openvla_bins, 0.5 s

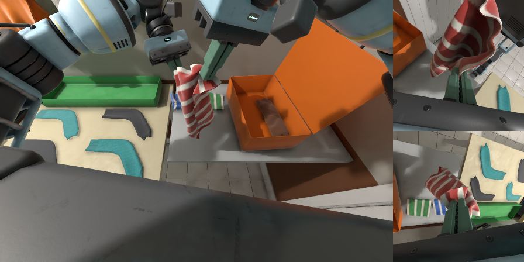R 23 -116 258, -36 43 83, -85 22 -48, 2. L -39 -137 376, 39 89 23, -85 45 -28, 2. Base. Head 9 57. Camera 1300, 0 -54 -84

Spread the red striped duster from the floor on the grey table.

113 135 140 125 151 140 0 122 106 136 159 129 156 0 128 128 128 128 128
